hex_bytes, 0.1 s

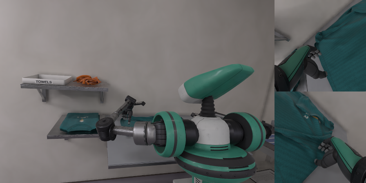R 517 518 1182, 0 100 -1, -22 0 97, 40, tips 15 20 125, 21 74 125, 4 75 126, -13 75 122, -28 78 109. L -32 456 1128, 0 100 1, 21 1 -98, 66, tips 14 -7 125, 21 -87 125, 4 -87 126, -13 -88 122, -28 -90 109. Base. Camera 1354, 2 19 98, 100 -9 0

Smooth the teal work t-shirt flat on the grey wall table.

7F37C27FB80080080093B800800800800800800800800800800800800800800800800800800800800800506800800800800800800800800800800800800800800800800800800
